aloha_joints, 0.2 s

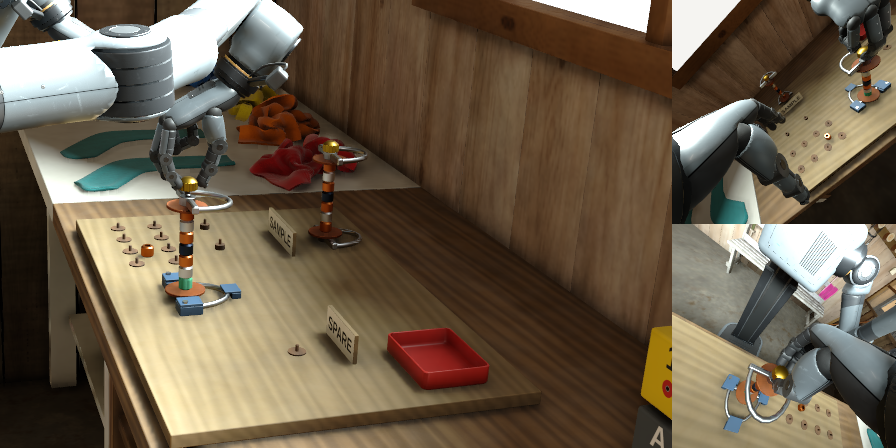R joints 94 21 -70 61 129 -108 -104, 521 50 198, 0 0 -100, -99 17 0, 18, tips 16 30 123, 25 64 124, 6 63 124, -13 42 56. L joints 14 39 16 144 52 -115 23, 441 300 240, -1 0 -100, -99 16 1, 96, tips 17 13 122, 29 -106 123, 6 -107 125, -18 -107 121. Torso joints 671. Base. Camera 116 -1359 630, 39 87 -32, 92 -39 7
[0.243, 0.683, 0.281, 2.507, 0.902, -2.008, 0.399, 1.00, 0.017, 0.013, 0.122, 0.029, -0.106, 0.123, 0.006, -0.107, 0.125, -0.018, -0.107, 0.121, 1.643, 0.373, -1.214, 1.061, 2.249, -1.878, -1.822, 0.18, 0.016, 0.030, 0.123, 0.025, 0.064, 0.124, 0.006, 0.063, 0.124, -0.013, 0.042, 0.056, 0.671, 0.000, 0.000, 0.000]

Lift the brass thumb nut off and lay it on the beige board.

[0.245, 0.683, 0.281, 2.508, 0.903, -2.009, 0.400, 1.00, 0.017, 0.013, 0.122, 0.029, -0.106, 0.123, 0.006, -0.107, 0.125, -0.018, -0.107, 0.121, 1.675, 0.383, -1.233, 1.057, 2.288, -1.872, -1.808, 0.03, 0.017, 0.041, 0.120, 0.024, 0.058, 0.123, 0.006, 0.059, 0.123, -0.013, 0.042, 0.057, 0.671, 0.000, 0.000, 0.000]
